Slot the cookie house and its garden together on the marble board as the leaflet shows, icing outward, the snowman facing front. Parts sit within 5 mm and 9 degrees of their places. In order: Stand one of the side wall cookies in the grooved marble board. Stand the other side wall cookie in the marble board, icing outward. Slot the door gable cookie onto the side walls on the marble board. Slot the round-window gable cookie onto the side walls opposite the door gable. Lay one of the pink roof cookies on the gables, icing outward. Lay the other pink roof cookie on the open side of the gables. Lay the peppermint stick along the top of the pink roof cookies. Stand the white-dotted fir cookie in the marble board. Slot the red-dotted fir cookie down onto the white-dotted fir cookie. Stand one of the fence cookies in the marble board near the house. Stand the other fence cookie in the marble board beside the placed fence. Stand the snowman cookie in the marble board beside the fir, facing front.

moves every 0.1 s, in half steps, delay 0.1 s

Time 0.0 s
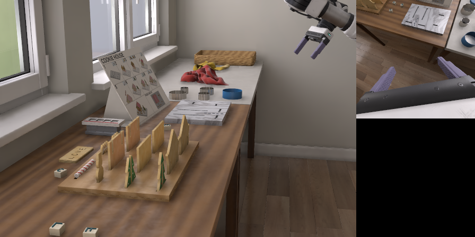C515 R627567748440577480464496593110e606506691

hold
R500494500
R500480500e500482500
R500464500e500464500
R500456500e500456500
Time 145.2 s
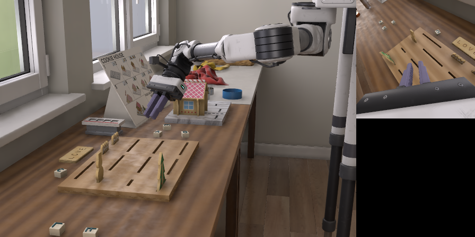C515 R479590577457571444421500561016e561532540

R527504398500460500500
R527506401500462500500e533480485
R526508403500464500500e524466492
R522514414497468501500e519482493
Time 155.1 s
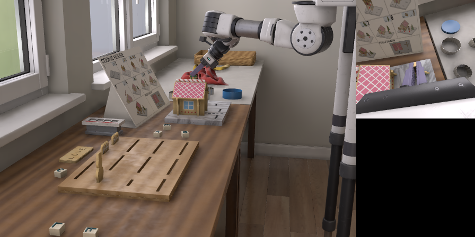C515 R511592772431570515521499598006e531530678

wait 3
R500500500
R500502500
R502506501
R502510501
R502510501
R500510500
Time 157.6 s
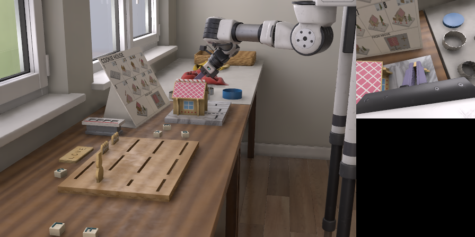C515 R511603773431570515521499598006e532536679

hold
hold
R500502500500500500503
hold
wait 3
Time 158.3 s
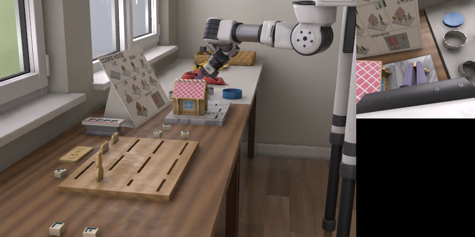C515 R511603773431570515521499598009e532536679

hold
R500500500500500500507
hold
hold
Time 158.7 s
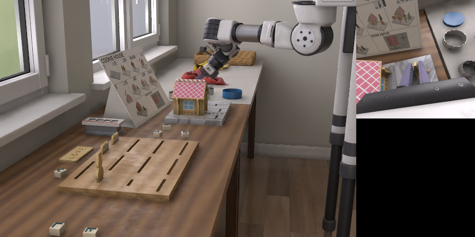C515 R511603773431570515521499598016e532536679

hold
R503494499
R506488499
R509476496
R513464494501498498500
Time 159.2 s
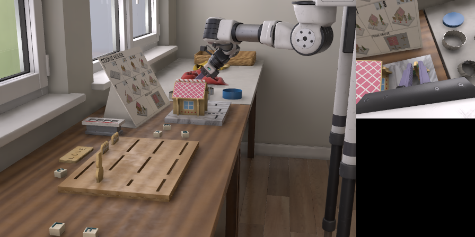C515 R512601772431570515521499598016e532535679

R511452486501496498500
R506448473500494500500
R493452451500488500500
R477460431498480499500
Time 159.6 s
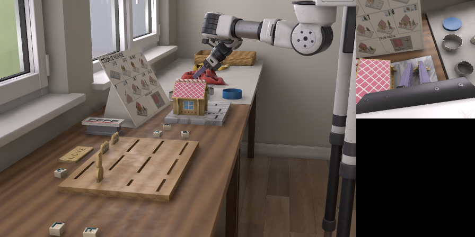C515 R514591768430571513517498598016e529529675

R460470413498474499500e468472449
R453476403500472500500e467472444
R450480397500472500500
R449484394498470499500
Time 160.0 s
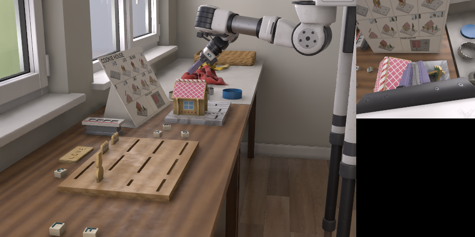C515 R505585749429571500499498600016e522523662

R449490394498470499500
R449496394499470502500
R451500395499470502500
R451506395498470499500e487470439
